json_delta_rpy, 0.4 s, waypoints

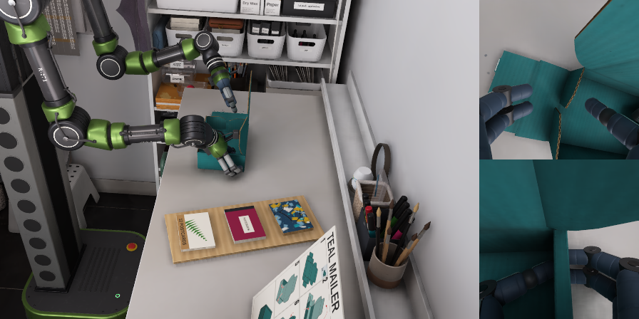R 614 -125 6, 63 -6 -77, 0 -100 7, 4, tips 0 -11 126, 12 12 129, -12 10 128. L 581 128 92, 40 -12 -91, 18 -96 20, 60, tips 0 39 137, 12 -38 138, -12 -38 139. Base. Camera 608 -1318 923, 0 81 -59, 100 3 5

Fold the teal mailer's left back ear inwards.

{"right": {"position": {"x": -2.1, "y": -1.1, "z": -5.9}, "rotation": {"roll": 0.4, "pitch": -0.1, "yaw": -1.1}, "grip": 0.00, "thumb": {"thumb_x": 0.0, "thumb_y": 12.0, "thumb_z": -8.0}, "index": {"index_x": 0.0, "index_y": -10.0, "index_z": -5.0}, "middle": {"middle_x": 0.0, "middle_y": -9.1, "middle_z": -4.0}}, "left": {"position": {"x": -17.3, "y": 41.6, "z": 3.4}, "rotation": {"roll": -7.3, "pitch": 4.5, "yaw": 6.0}, "thumb": {"thumb_x": 0.0, "thumb_y": 0.5, "thumb_z": -0.1}, "index": {"index_x": 0.0, "index_y": -0.3, "index_z": 0.0}, "middle": {"middle_x": 0.0, "middle_y": -0.3, "middle_z": 0.0}}, "base": {"forward": 0.0, "left": 0.1, "turn_left": 0.0}}
